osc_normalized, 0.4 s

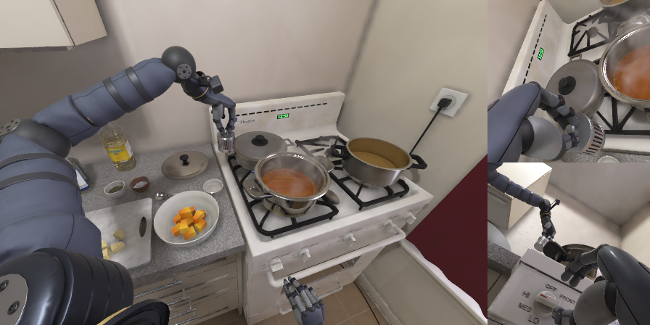R 382 48 821, 50 86 1, 1 -2 100, 35, tips 15 22 125, 23 72 125, 6 72 125, -10 40 66, -21 39 60. L 533 371 1194, 0 -1 -100, -98 20 0, 6, tips 14 -39 124, 23 -59 125, 6 -62 125, -10 -43 56, -22 -42 51. Base. Head 32 38. Camera 124 46 1474, 67 42 -61, 53 -85 0

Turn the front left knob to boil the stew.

[0.000, 0.000, 0.000, 0.000, 0.000, 0.000, 0.27, 0.000, 0.000, 0.000, 0.000, 0.000, 0.000, 0.000, 0.000, 0.000, 0.000, 0.000, 0.000, 0.000, 0.000, 0.000, 0.000, 0.000, 0.000, 0.000, 0.000, 0.000, 1.00, 0.000, 0.000, 0.000, 0.000, 0.000, 0.000, 0.000, 0.000, 0.000, 0.000, 0.000, 0.000, 0.000, 0.000, 0.000, 0.000, 0.000, 0.000, 0.000, 0.000]
